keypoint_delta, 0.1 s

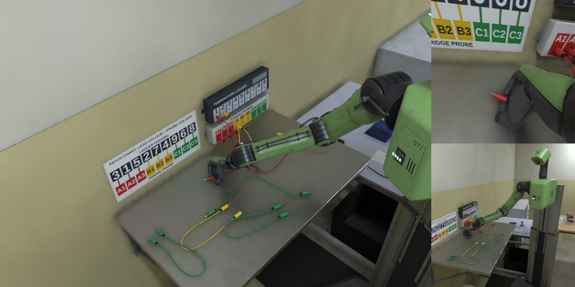R -100 1034 997, -41 89 -19, -39 2 92, 9, tips 17 30 106, 18 64 107, 7 44 74, -10 40 66. Base. Camera 1030, -5 65 76, 100 8 0

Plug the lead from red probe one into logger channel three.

R500501500499501506503501495t501504500i501496500m500500500r500500500 B500500500
